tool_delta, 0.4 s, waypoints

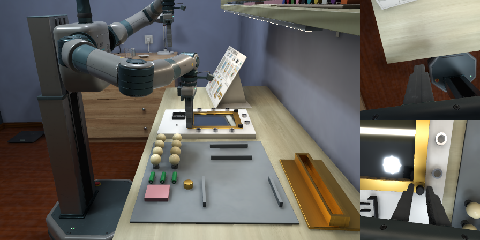R 27 465 1170, 0 100 0, -16 0 -99, 27. L -64 210 1751, 0 100 0, -5 0 -100, 0. Base. Camera 512, -1 36 93, 100 3 0

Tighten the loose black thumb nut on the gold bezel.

R500501500500500386500 L500500500500500500501 B500500500
